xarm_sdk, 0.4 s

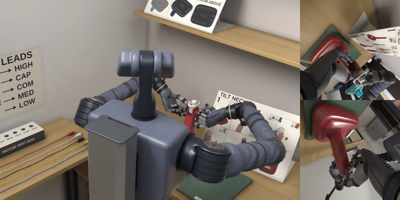R 580 50 245, 19 98 -1, -83 16 -53, 26, tips 16 18 107, 16 75 107, 6 43 74, -10 40 66, -21 39 59. L 595 114 245, -18 -98 0, -19 3 98, 31, tips 15 -24 124, 24 -70 125, 6 -70 125, -10 -40 66, -21 -39 59. Base. Camera -828 -550 1110, 75 46 -47, 54 -84 5
right.set_servo_cartesian([580.5, 50.4, 245.4, -90.8, 57.8, -11.5])
right.set_gripper_position(232)
right.move_thumb(16.5, 18.0, 106.8)
right.move_index(16.3, 75.3, 107.1)
right.move_middle(6.5, 43.1, 73.7)
right.move_ring(-9.7, 40.0, 66.0)
right.move_little(-21.5, 38.6, 59.1)
left.set_servo_cartesian([595.1, 113.6, 245.4, 90.1, -11.2, -10.7])
left.set_gripper_position(278)
left.move_thumb(15.1, -23.7, 123.8)
left.move_index(24.0, -69.9, 125.0)
left.move_middle(6.1, -70.3, 125.1)
left.move_ring(-9.7, -40.0, 66.1)
left.move_little(-20.9, -39.0, 59.4)
base.move(0.0, 0.0, 0.0)

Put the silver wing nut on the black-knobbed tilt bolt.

right.set_servo_cartesian([579.6, 49.5, 244.8, -90.3, 22.7, -11.2])
right.set_gripper_position(59)
right.move_thumb(17.5, 29.9, 106.8)
right.move_index(18.7, 60.0, 108.0)
right.move_middle(6.5, 43.4, 72.9)
right.move_ring(-9.8, 39.9, 66.0)
right.move_little(-21.3, 38.7, 59.1)
left.set_servo_cartesian([594.7, 113.2, 245.4, 90.2, 19.9, -10.9])
left.set_gripper_position(172)
left.move_thumb(15.2, -27.9, 123.8)
left.move_index(24.0, -63.0, 125.0)
left.move_middle(6.1, -61.9, 125.1)
left.move_ring(-9.7, -39.9, 65.7)
left.move_little(-20.6, -39.0, 59.6)
